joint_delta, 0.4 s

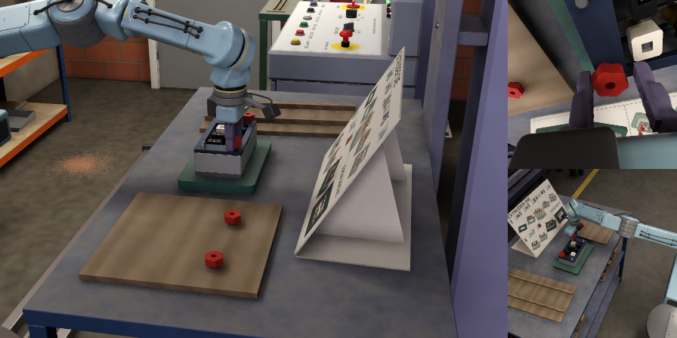R joints -17 75 -55 41 25 97 142, 769 25 99, 0 1 -100, 13 99 1, 37. Torso joints 577. Base. Camera 1025 -1158 615, -16 89 -43, 98 18 0

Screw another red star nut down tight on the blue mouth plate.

R555515597384398526081500 B500500500
